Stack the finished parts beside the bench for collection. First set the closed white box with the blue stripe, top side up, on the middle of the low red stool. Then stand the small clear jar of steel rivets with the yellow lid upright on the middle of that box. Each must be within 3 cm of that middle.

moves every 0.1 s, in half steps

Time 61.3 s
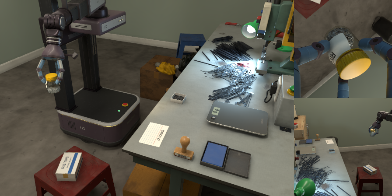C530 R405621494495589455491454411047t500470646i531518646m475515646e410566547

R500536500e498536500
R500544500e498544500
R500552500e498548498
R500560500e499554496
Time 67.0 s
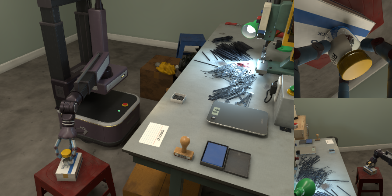C530 R404727495495589455491454411052t500469646i532521646m472518647e410672547

Rt500498500i501500500m499500500
Rt500496500i503501500m497501500
Rt500487501i509504500m489505500
Rt500483501i514507500m483508499
Rt500481501i516508500m482509500
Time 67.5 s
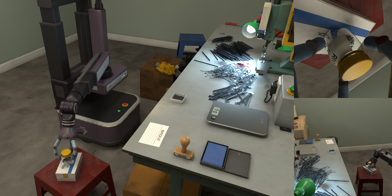C530 R404727494495589455491454411071t500458647i540524647m464522647e410672547

Rt500487500i510505500m488506500
Ri504501500
Ri499499500
hold
Ri499499500
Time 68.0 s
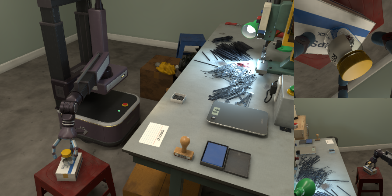C530 R405727494495589455491455411094t500445647i548528647m452528647e410672547

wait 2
R500500500
R500492500e500492500
R500476500e500476500
R500458500e500460502
R502442500e501448504
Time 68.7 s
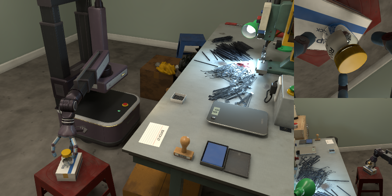C530 R404722494495589455491454411094t500445647i548528647m452528647e410669547

R502430500e500444510
R500432500e501444506
R500434500e499444504
R500436500e500444502
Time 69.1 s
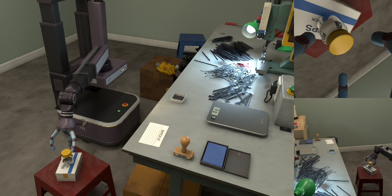C530 R405712494495588453491453412094t500445647i548528647m452528647e410659548

R500434500e500444502
R500434500e500444502
R500434500e500444502
R500440500e498444498
